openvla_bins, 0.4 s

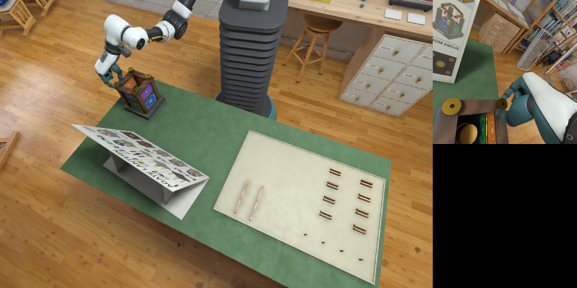R -424 -254 894, 3 48 87, -84 49 -24, 11, tips 15 27 125, 16 61 126, 7 45 70, -10 41 62, -21 40 56. Base. Camera 823, -4 -47 -88

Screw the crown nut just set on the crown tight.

128 128 128 128 128 128 49 127 115 131 127 141 131 128 128 128 128 128 128 128 128 128 128 128 128
